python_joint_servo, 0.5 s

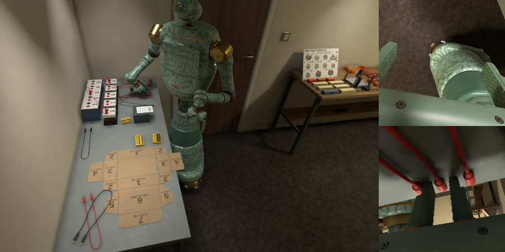R joints -39 31 14 95 107 -119 76, 21 -352 16, -44 57 -70, -79 -61 0, 20. L joints -14 15 -9 132 55 -127 63, 282 237 121, 19 0 -98, 0 -100 1, 110. Torso joints 479. Base. Camera 1256 755 1036, -67 -38 -64, -53 84 6
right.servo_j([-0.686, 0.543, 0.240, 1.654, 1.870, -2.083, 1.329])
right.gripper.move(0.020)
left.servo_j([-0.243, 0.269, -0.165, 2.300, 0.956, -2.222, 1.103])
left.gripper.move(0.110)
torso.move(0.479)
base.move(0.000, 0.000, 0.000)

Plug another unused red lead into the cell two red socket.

right.servo_j([-0.732, 0.565, 0.266, 1.723, 1.891, -2.072, 1.348])
right.gripper.move(0.000)
left.servo_j([-0.243, 0.268, -0.165, 2.301, 0.957, -2.223, 1.103])
